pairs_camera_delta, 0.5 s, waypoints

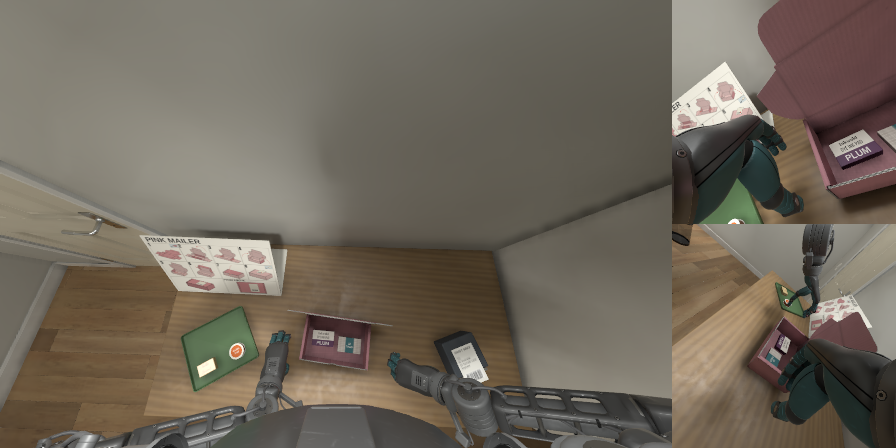R 203 426 667, 10 24 96, -98 -14 14, 25, tips 15 27 124, 20 67 125, 4 67 125, -13 68 122. L -160 415 728, 1 36 93, 7 93 -36, 69, tips 15 -5 124, 21 -89 126, 4 -89 125, -13 -89 122. Base. Head 0 69. Camera 950, 0 -36 -93

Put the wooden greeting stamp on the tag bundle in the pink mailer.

R: position x=+0 y=+0 z=+0 rotation rx=+0.0 ry=+0.1 rz=+0.0 grip=+1 thumb thumb_x=+0 thumb_y=+0 thumb_z=+0 index index_x=+0 index_y=-1 index_z=-1 middle middle_x=+0 middle_y=+0 middle_z=+0 ring ring_x=+0 ring_y=+0 ring_z=+0 | L: position x=-205 y=+45 z=-1 rotation rx=+0.3 ry=-7.3 rz=-18.4 grip=-1 thumb thumb_x=+0 thumb_y=+1 thumb_z=+0 index index_x=+0 index_y=+0 index_z=+0 middle middle_x=+0 middle_y=+0 middle_z=+0 ring ring_x=+0 ring_y=+0 ring_z=+0 | base forward=+0 left=+0 turn_left=+0.0 | head pan=+0.1 tilt=+0.0
